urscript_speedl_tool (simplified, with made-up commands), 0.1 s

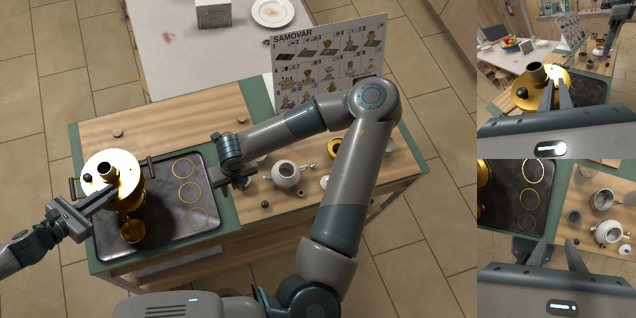R -18 1124 412, 0 100 0, 93 1 38, 43. L -363 1066 385, 56 43 71, 79 0 -62, 11. Base. Camera 1294, 0 91 41, 100 0 0

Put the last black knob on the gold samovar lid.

right: speedl(in_tool([-0.100, 0.165, 0.145, 0.00, 0.00, -0.71]), a=5)
right: rq_move(168)
left: speedl(in_tool([0.000, 0.000, 0.000, 0.00, 0.00, 0.00]), a=5)
left: rq_move(255)
set_base([0.000, 0.000, 0.00])
